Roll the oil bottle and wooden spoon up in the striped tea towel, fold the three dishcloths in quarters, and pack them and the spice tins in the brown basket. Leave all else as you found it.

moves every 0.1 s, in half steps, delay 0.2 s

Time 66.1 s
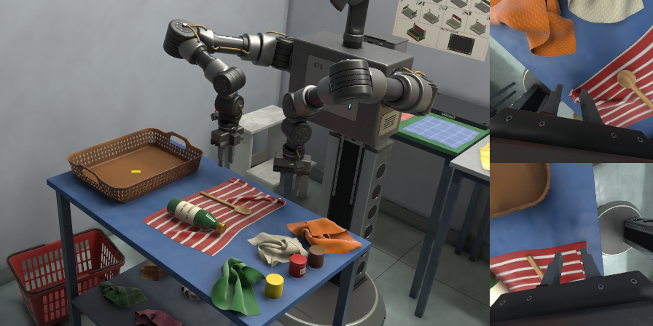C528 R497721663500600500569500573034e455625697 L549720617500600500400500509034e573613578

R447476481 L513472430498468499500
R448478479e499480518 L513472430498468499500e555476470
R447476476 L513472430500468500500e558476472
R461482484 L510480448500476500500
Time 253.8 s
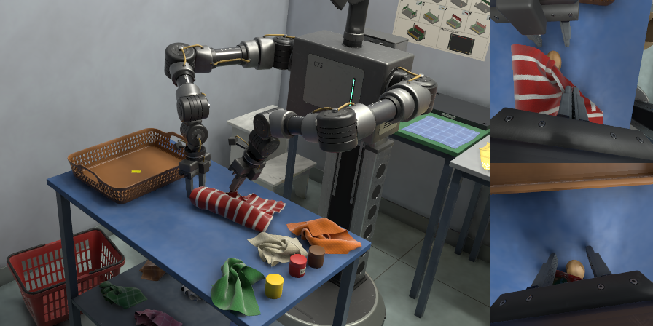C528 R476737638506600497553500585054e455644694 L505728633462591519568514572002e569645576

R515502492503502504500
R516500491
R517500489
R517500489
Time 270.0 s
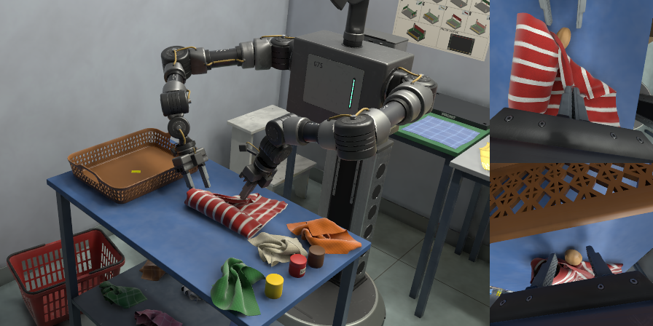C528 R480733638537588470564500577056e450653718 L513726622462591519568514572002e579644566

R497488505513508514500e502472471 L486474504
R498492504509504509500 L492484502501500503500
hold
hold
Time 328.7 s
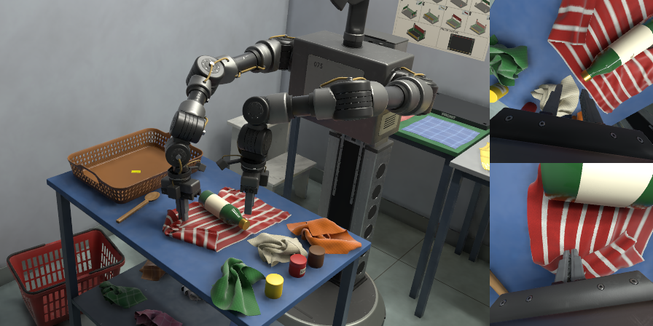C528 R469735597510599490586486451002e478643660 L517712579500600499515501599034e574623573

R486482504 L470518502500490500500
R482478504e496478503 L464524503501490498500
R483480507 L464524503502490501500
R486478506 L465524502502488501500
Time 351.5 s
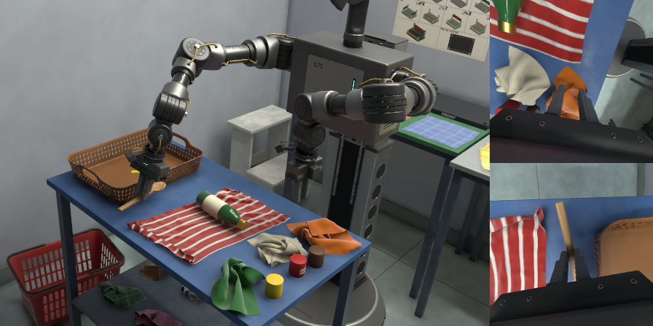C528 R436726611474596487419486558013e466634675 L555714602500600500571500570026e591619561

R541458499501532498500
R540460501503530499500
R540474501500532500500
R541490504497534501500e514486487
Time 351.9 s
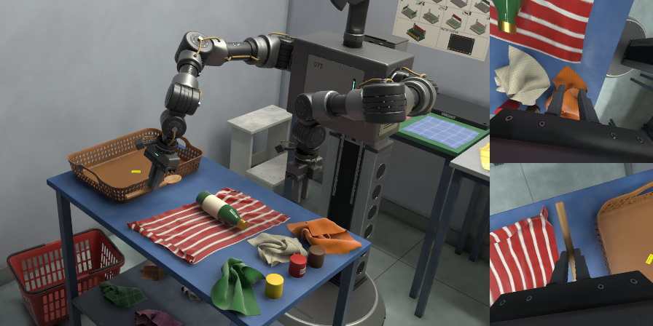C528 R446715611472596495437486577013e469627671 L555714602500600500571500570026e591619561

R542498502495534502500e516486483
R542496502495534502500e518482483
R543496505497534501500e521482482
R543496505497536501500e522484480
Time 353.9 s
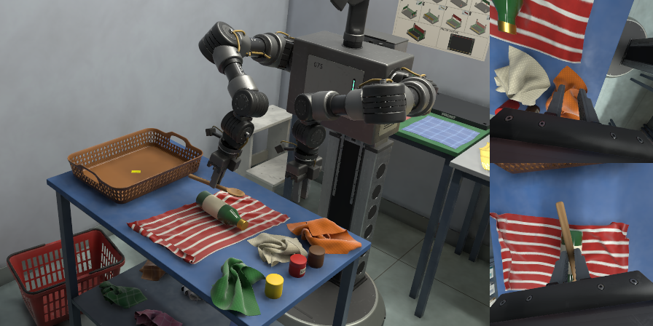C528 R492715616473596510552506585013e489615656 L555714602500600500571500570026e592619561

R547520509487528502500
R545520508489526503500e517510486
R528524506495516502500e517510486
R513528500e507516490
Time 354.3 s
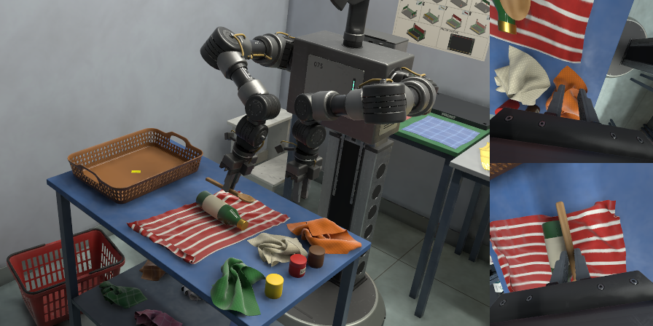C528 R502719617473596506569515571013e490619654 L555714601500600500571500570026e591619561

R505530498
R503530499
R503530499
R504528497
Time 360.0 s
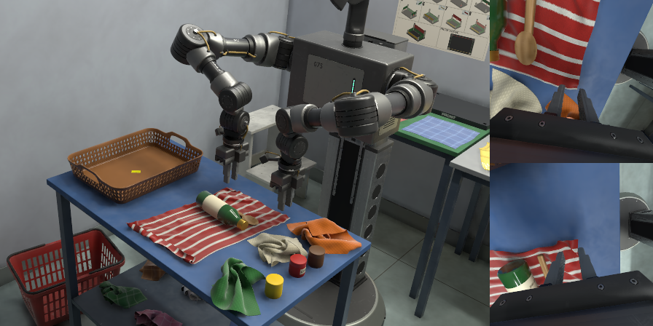C528 R503728648499600500568500573026e464624679 L545728611501600500569500573026e578631568

L502500501
R500508500 L501508503
R500524500 L501524503
R501538498499502497500 L503536499499498502500e494522503
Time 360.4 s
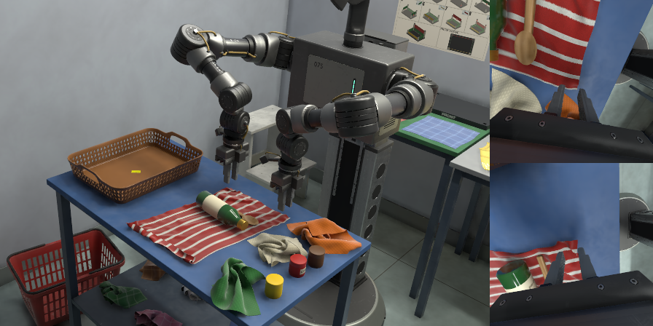C528 R503728648499600500568500573026e464625680 L546728611500600500569500573026e578631568

R500540496 L503540499
R501530498500500500500 L502532501
R502516501 L502516501
hold
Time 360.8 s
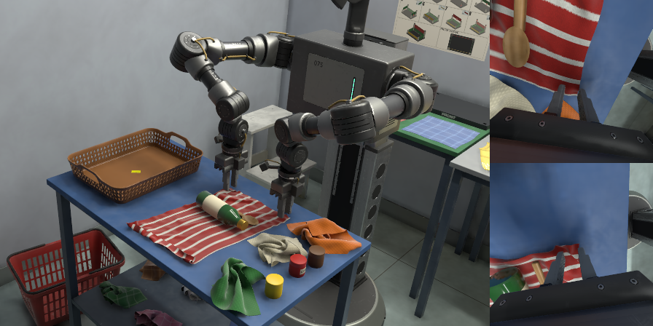C528 R503736647501600500569500573026e463631679 L546736611500600500568500573026e577635568

hold
hold
L500500500
R500502500 L501504498
R500504500
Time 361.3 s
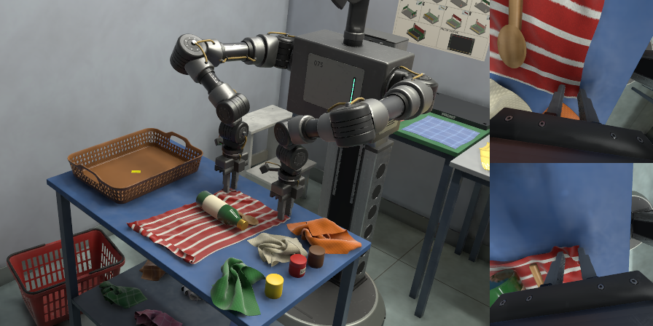C528 R503737648500600500569500573026e463632678 L546737611500600500568501573026e576637568

R500506500 L500504500
R500504500 L499504502
R500504500 L500506500
R500504500
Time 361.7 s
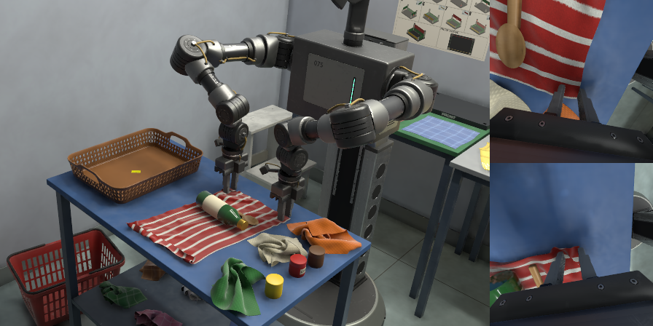C528 R503738648500600500569500573026e463633678 L546738611500600500568501573026e577638568

hold
hold
R500504500500500500497 L500506500500500500497
L500504500
L500504500500500500497
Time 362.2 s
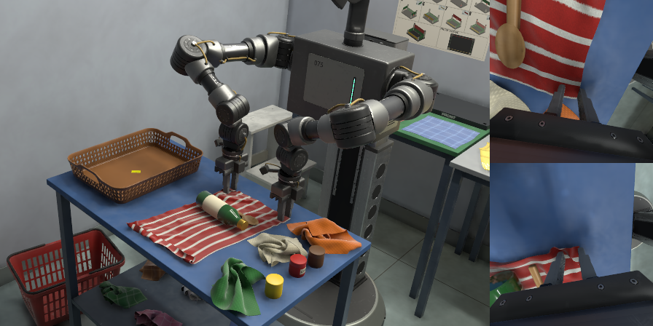C528 R503738648500600500569500573026e463633678 L546738611500600500568501573026e577638568

R498504499500500500497
L498504499500500500497
R500504500500500500497
L500506500500500500497
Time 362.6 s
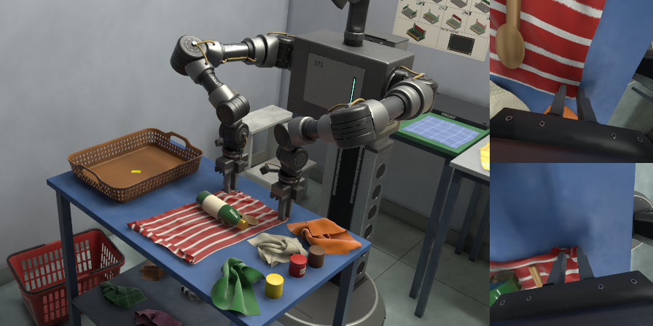C528 R503738648500600500569500573021e464633678 L546738611499600500568501573018e577638568

R500504500501500498497
L500504500500500500497
R498504499500500500497
L499504497500500500497
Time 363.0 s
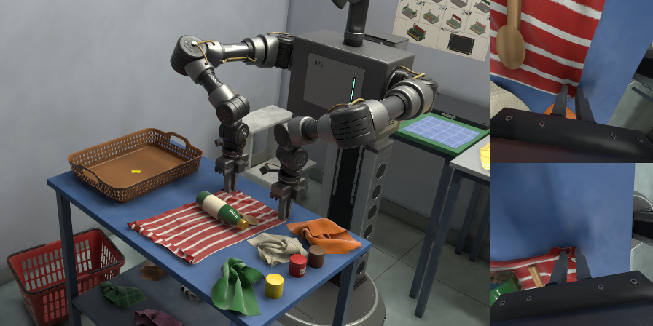C528 R503738648500600500569500573015e463633678 L546738611499600499568501573013e576638568

R500506500500500500497
R500504500 L500504500500500500497
R500504500500500500497 L500506500
L500506500500500500497
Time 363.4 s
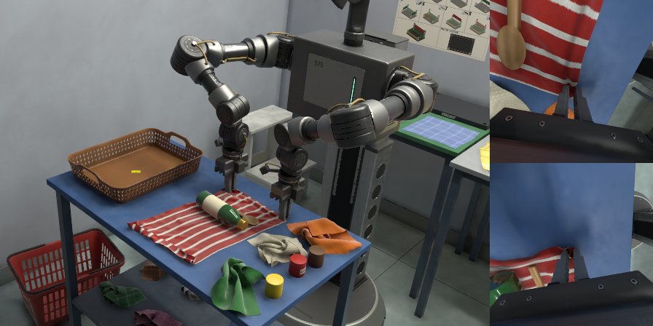C528 R503738648500600500569500573010e463633678 L546738611499600499569501573007e577638568

L500504500
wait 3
L500506500
hold
hold
R498506499 L500504500
hold
R498504499
L500506500
hold
hold
R499500502 L500502500501500498500
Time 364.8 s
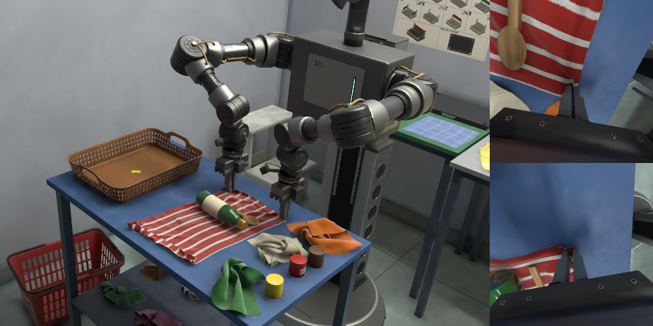C528 R503738648500600500568500573008e464633678 L546738611499600499569501573002e576638568

R500496504 L502496501
R501492507 L502492501
R502490508 L502490501501500498500
R507492513 L504494505
R508496515 L507498508
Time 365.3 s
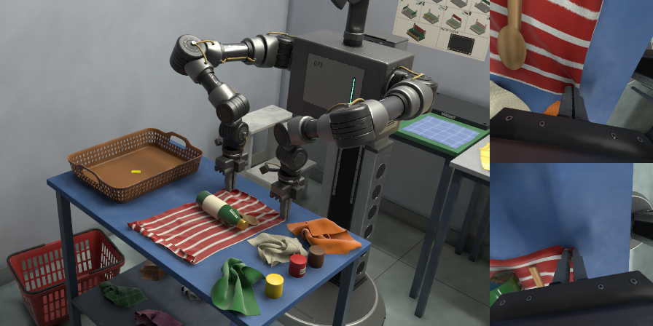C528 R503737648500600500568500573007e463633679 L546737611500600500569500573002e577638568

R508500518 L510500510
R510500519 L509498512
R510500519 L509498512
R511500517 L509500512
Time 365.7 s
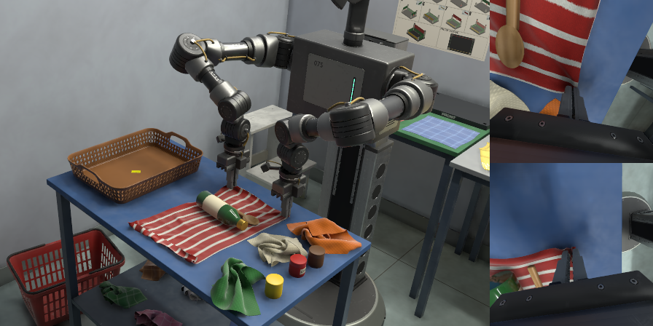C528 R505736651500600500569500573007e463632680 L548736613501600500569499573002e576637568

R510500519 L509500512
R508500518 L508500511
R508500518 L508500511
R510498519 L510500510
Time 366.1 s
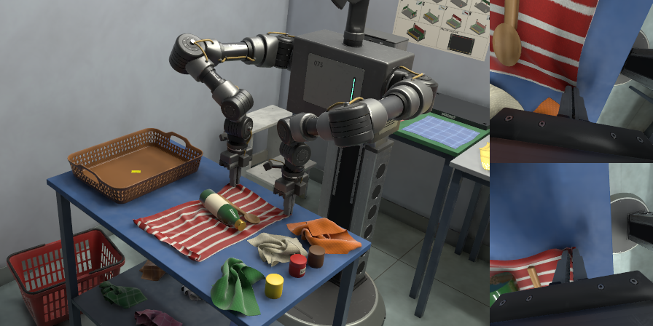C528 R507736655500600500569500573007e462633680 L549736615501600500569499573002e576637569

R510498519 L510498510
R509500516 L509498509
R506500510 L506500506
L504500502
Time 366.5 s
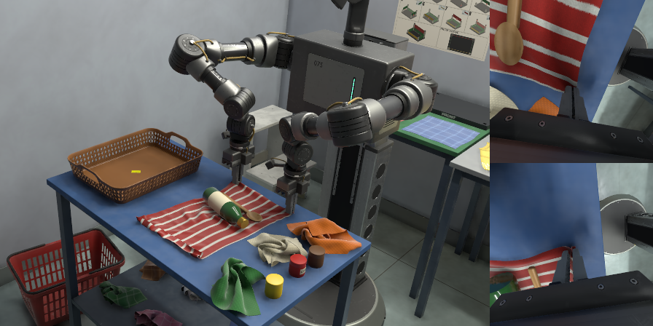C528 R509736659500600500569500573007e462633680 L551736617501600500569499573002e575638570

hold
hold
R495486497500508500500 L496482495500506500500
R488470493502514501500 L490466493500512500500
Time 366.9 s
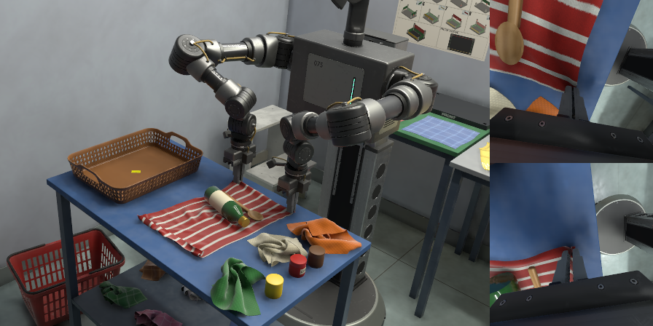C528 R510736660500600500569500573007e462633680 L552736618501600500569499573002e575638570

R487464491502516501500 L487458491500516500500
R485464490500516500500 L489458492500516500500
R483464486500510500500 L483458484
R482466483e503462511 L477460479
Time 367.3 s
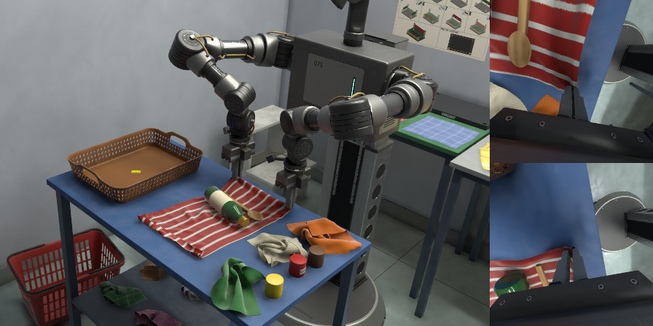C528 R508731659500600500574500567007e462629682 L550730617500600501574499567002e575633569

R480466482 L475462475e512462499
R480466482 L475460475
R480466482 L476460478
R480468482 L476462478
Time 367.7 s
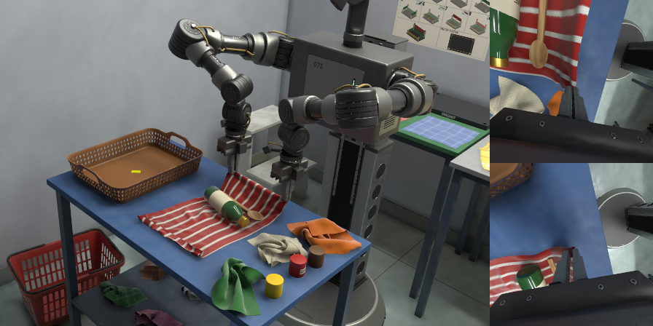C528 R504723655500600500577500564007e462621685 L546721613500600501576499565002e578625569

R477474479501500498500 L473470474
R476482478504500497500 L471478473501502498500
R474486477504500497500 L471484473502502496500
R474486477 L469484472502500496500
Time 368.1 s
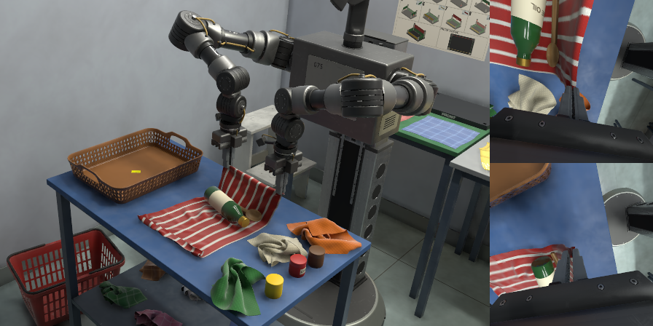C528 R499716651501600500577499564007e462616688 L540713608500600501576499565002e580619569

R473486479501500498500 L469482472
R475486480502500496500 L471482473501500498500
R476486478 L471482473502500496500
R474488477503500499500 L471484473
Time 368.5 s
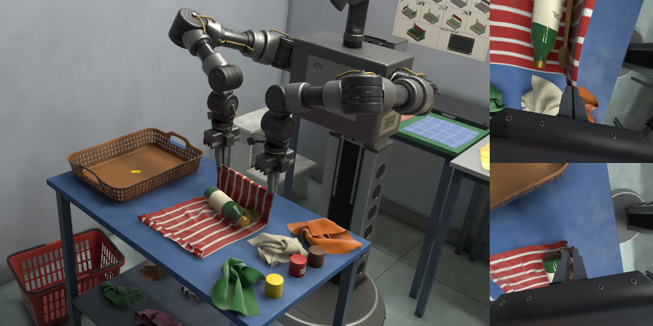C528 R494713646503600502577497564007e462614689 L533709602502600502577497564002e579617570

R475494480504500497500e507492490 L471492473502500496500
R476502481504500497500 L472502476502500496500
R476506481504500497500 L470506475502500496500
R476506481502500496500 L471506473502500496500
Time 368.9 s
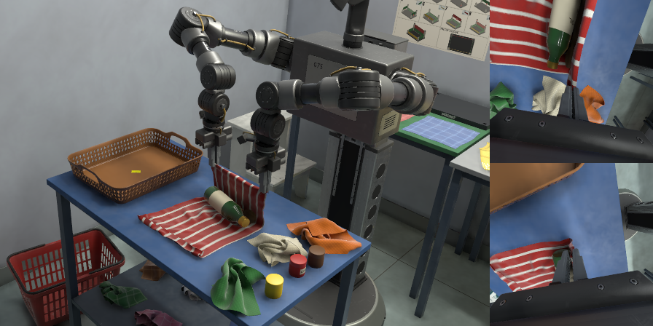C528 R488711641505600504577494564007e462613688 L527706596505600504577494564002e577616572

R476506481502500496500 L471508473504500497500
R478508481504500497500 L472508476504500497500
R481508485504500497500 L477510479
R484510487504500497500 L482512483501500498500
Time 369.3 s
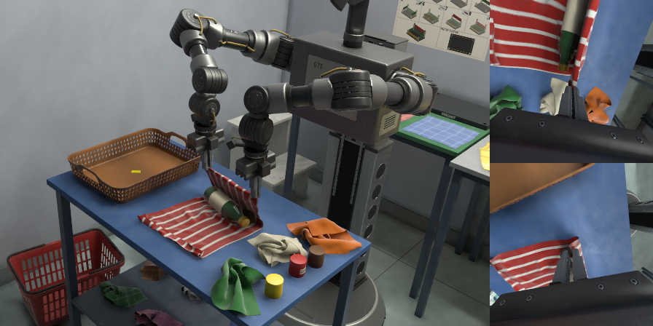C528 R483712637508600506577490564007e463615686 L520708591507599507576490564002e573618576

R487510491502500496500 L484514487502500496500
R487512491502500496500 L483516486503500495500
R487512491504500497500 L483516486
R487512491504500497500 L483516484502500496500
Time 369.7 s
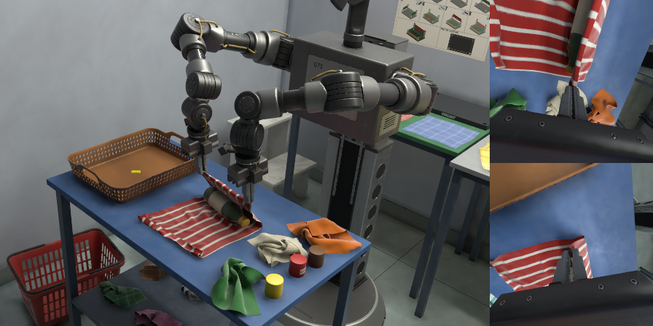C528 R480714634510599509576487563007e464617683 L516710587509599509576487563002e568621579

R491512491 L489516487
R494514494501500498500 L492518494501500498500
R495514497504500497500 L494520494502500496500
R493512496 L494520494
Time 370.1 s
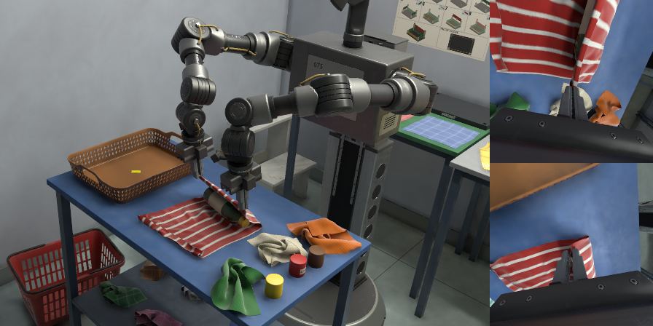C528 R477717632513599510576484563007e465620680 L512714584512599511576484563002e563625585

R494514494501500498500 L494520494502500496500
R496514495502500496500 L494520494
R495514497 L494520494501500498500
R493514496503500499500 L494520494502500496500
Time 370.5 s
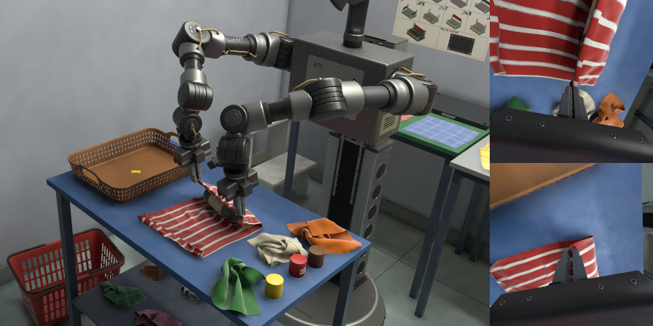C528 R476720631514598512576481563007e466622678 L511718583515598513575481563002e560630589

R496514498503500499500 L497520496
R500514500502500496500 L500520500501500498500
R502512501502500496500 L504520500501500498500
R500512500 L504520502501500498500
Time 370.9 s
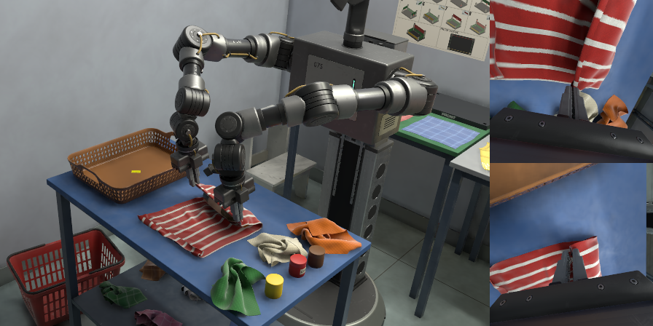C528 R475723630516598514575479562007e467625675 L510723582516598514575478563002e556635593

R499512502503500499500 L503520504502500496500
R501512503 L502520501
R499508502501500498500 L502512501
R500502500
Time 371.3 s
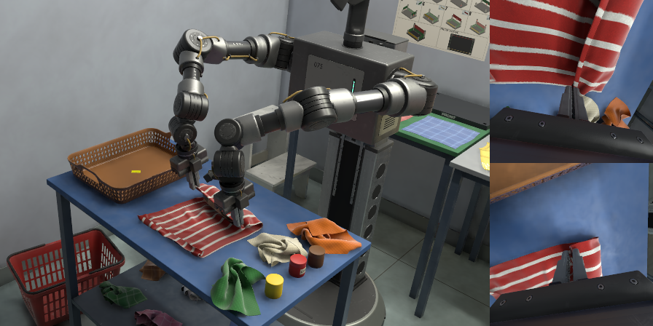C528 R475726630518597515575476562007e467627674 L510727583518597515574476562002e555639595

L501500498500500500500
L501498498
hold
hold
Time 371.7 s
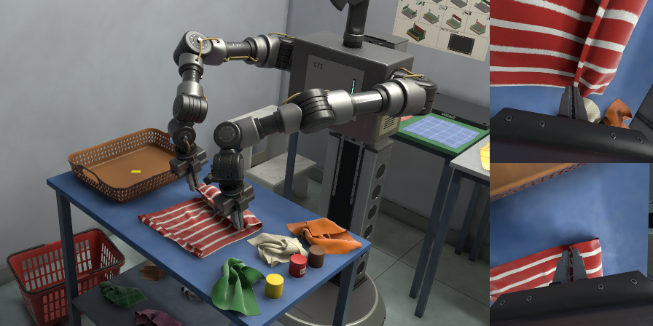C528 R475727630519597516575475562007e467628674 L510729583518597516574476562002e555641596

R500506500 L500504500
R500510500 L500510500499500502500
R500512500 L501512503498502504500
R498512499 L500510500
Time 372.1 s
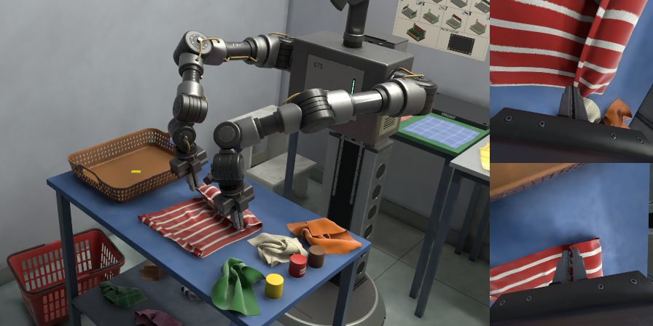C528 R475727630519597516575475562007e467629674 L510729583518597516574476562002e555641596

R500512500 L500508500497500501500
R500512500 L499508502496500503500
R500508500
L500502500
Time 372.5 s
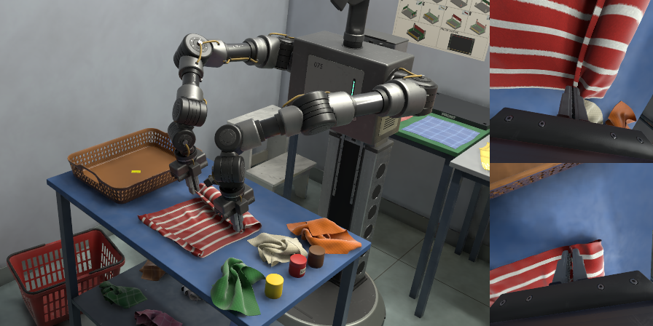C528 R475730630519597516575475562007e467631673 L510731583517598514575478562002e555642594

hold
hold
R500500500499500502517
hold
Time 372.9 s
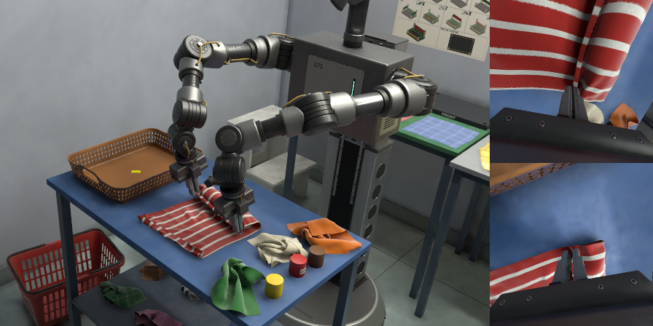C528 R475731630519597516575475562007e467631673 L510732583516598513575479562002e556642593

hold
hold
hold
R499500502
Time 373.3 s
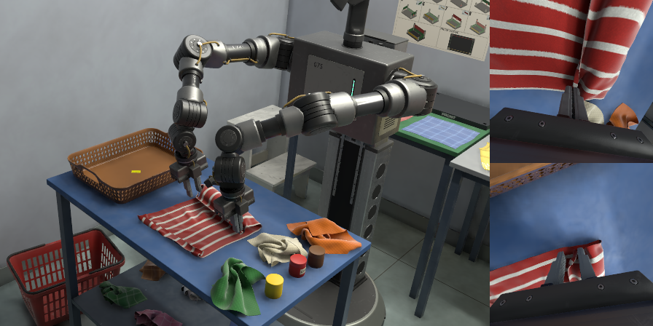C528 R475731630518597515575476562024e467631673 L510732583516598513575479562002e556642593

R498498504
R494498506
R491496509
R487488511
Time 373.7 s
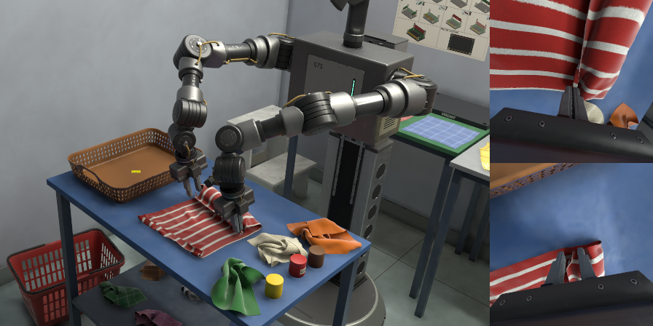C528 R474731630518597515575476562024e467631673 L510732583516598513575479562002e556642593

R484478512
R490462510
R494448506
R498458504
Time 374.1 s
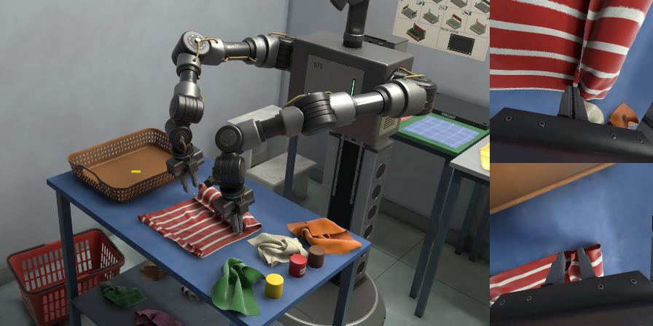C528 R472728633518597515575476562024e466629676 L510732583516598513575479562002e556642593

hold
hold
hold
hold
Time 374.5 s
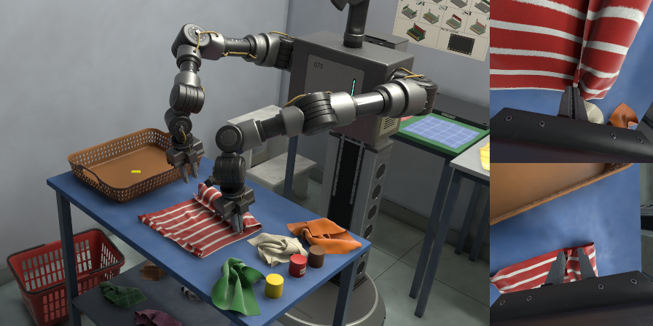C528 R471721633518597515575476562024e465624678 L510732583516598513575479562002e556642593

R516496500486500501540
R530494500471500503540
R534490500464502503540
R535488498462502502540
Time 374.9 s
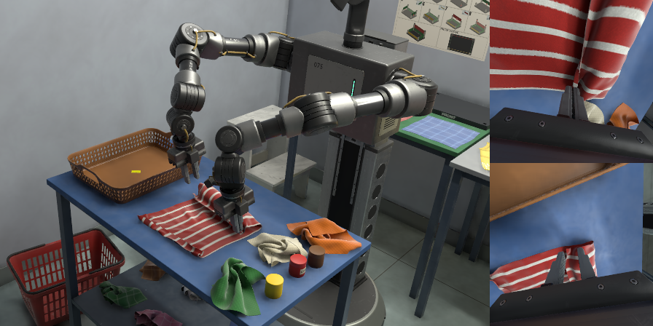C528 R473721633518598509575481563024e463624681 L510732583516598513575479562002e556642593

R536488497463502501540
R536490497465500502528
R538488498464500503500
R534488500465502502500
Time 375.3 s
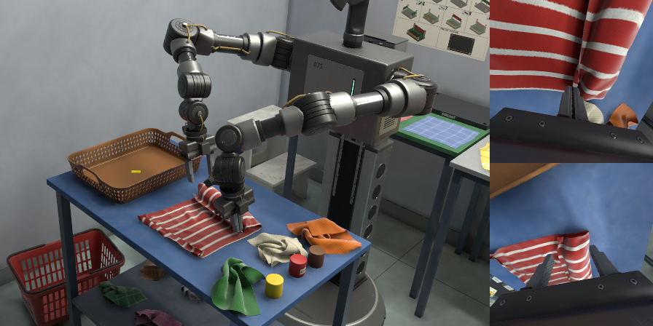C528 R481719633515597482576500565075e455625697 L510732583516598513575479562002e556642593

R521492502478502499500e490512535
Re498498512
hold
hold
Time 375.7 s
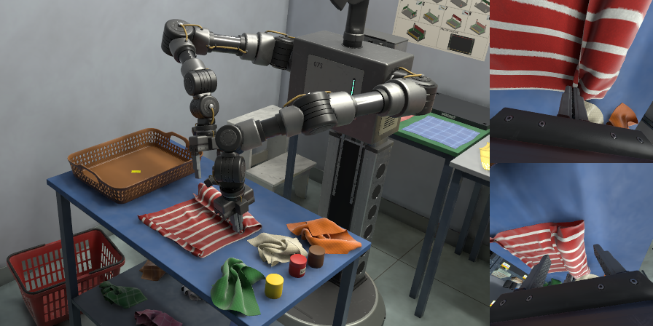C528 R486717633514592463576514563082e452628709 L510732583516598513575479562002e556642593

hold
hold
R500500500
hold
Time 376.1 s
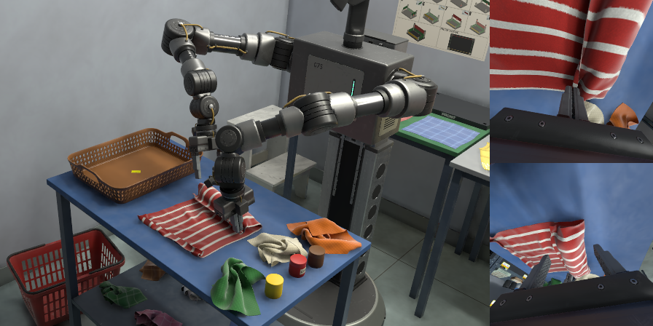C528 R486717633514592463576514563082e452628709 L510732583516598513575479562002e556642593

hold
R513506480504502505500
R524514460510502507500
R528516452512504511500
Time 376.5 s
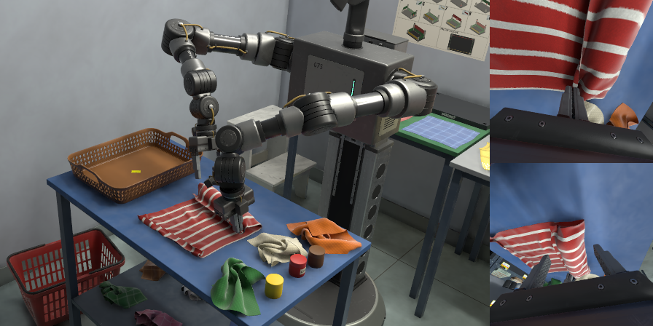C528 R486717632514592464577514563082e452628709 L510732583516598513575479562002e556642593

R526516455512504511500
R517518473508502506500
R505522491
R496524500
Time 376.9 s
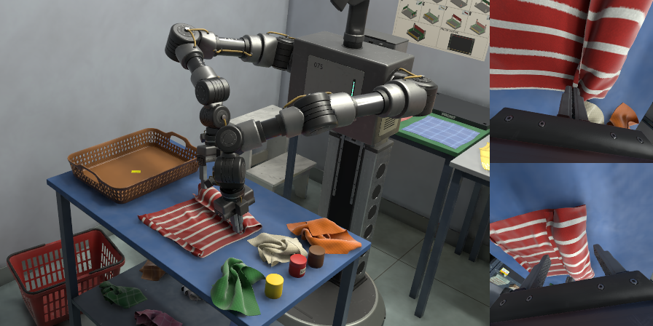C528 R492721622506596471577514563082e457627691 L510732583516598513575479562002e556642593

R496524500
R496524498
R499524497
R499522497
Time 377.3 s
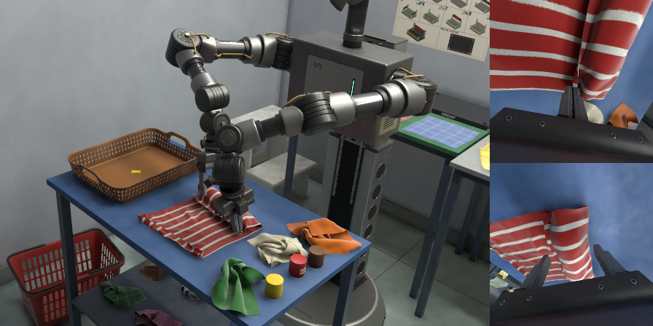C528 R492726622506596471577514562082e458631688 L510732583516598513575479562002e556642593

R498520499
R498514499e504502493
Re502496496 Le501492498
hold
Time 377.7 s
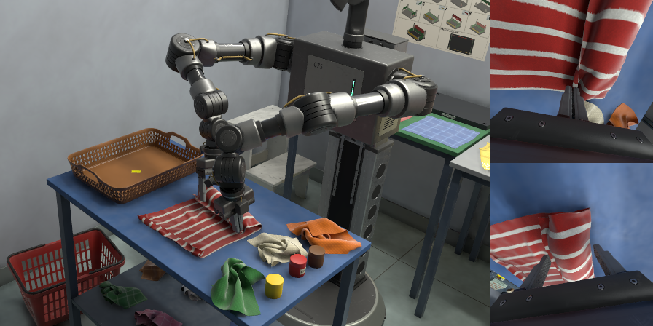C528 R491731622506596472577514562082e458634688 L510732583516598513575479562002e556642593

hold
R500500500500502500460
R496498498500502500460
R498498499499500502460
